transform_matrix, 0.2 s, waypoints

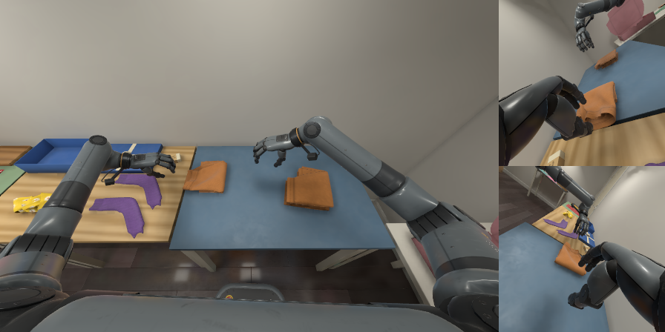R 557 -51 978, 3 22 -98, 14 96 22, 59, tips 17 9 123, 27 84 125, 6 85 124, -16 85 121. L 557 375 890, 14 -40 -91, -32 85 -42, 39, tips 17 -19 123, 26 -75 125, 6 -75 125, -15 -75 121. Base. Head 2 50. Camera 127 3 1460, 64 2 -77, 3 -100 0
right matrix: -0.989 0.145 0.032 0.557 0.148 0.964 0.220 -0.051 0.001 0.222 -0.975 0.978; gripper: 0.059; thumb: 0.017 0.009 0.123; index: 0.027 0.084 0.125; middle: 0.006 0.085 0.124; ring: -0.016 0.085 0.121
left matrix: -0.937 -0.319 0.145 0.557 -0.350 0.848 -0.398 0.375 0.004 -0.423 -0.906 0.890; gripper: 0.039; thumb: 0.017 -0.019 0.123; index: 0.026 -0.075 0.125; middle: 0.006 -0.075 0.125; ring: -0.015 -0.075 0.121
base: 0.000 0.000 0.000
head: 0.034 0.872

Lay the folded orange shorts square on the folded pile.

right matrix: -0.993 0.119 0.027 0.568 0.122 0.971 0.203 -0.015 -0.002 0.205 -0.979 0.981; gripper: 0.061; index: 0.027 0.085 0.125
left matrix: -0.937 -0.319 0.144 0.557 -0.350 0.848 -0.399 0.375 0.005 -0.424 -0.906 0.890; index: 0.026 -0.074 0.124; middle: 0.006 -0.074 0.125
